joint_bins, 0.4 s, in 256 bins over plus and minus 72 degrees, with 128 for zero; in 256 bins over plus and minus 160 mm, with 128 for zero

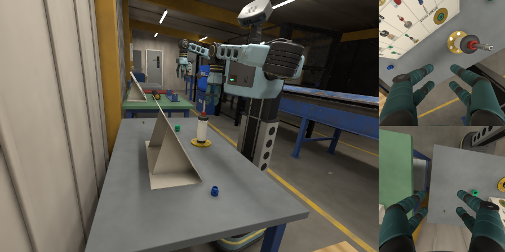R joints 72 130 -55 121 -69 102 89, 219 -505 351, 0 0 -100, 5 100 0, 56, tips 18 -36 131, 19 36 131, -19 36 131, -19 -36 131. L joints 91 34 -82 127 -84 96 -43, 329 61 265, 1 -1 -100, -72 -70 0, 30, tips 19 23 131, 19 -23 131, -19 -23 131, -19 23 131. Torso joints 709. Base. Camera 817 717 401, -47 -83 -31, -88 47 6

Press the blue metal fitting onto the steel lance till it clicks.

128 128 128 128 128 128 128 127 128 128 128 128 128 128 128 128 128 128 128 128 117 157 122 124 113 118 117 68 128 128 128 128 128 128 128 128 128 128 128 128 128 128 128 128
